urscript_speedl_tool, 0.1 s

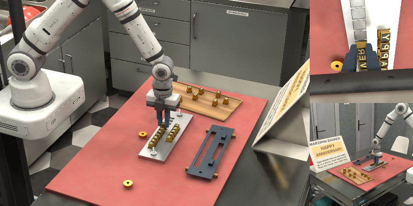R 11 1052 1540, 1 100 -1, 93 -1 -38, 15. Base. Camera 1982, -1 53 85, 100 2 0

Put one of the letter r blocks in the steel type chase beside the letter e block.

speedl(in_tool([0.000, 0.001, 0.026, 0.00, 0.00, 0.00]), a=5)
rq_move(233)
set_base([0.000, 0.000, 0.00])
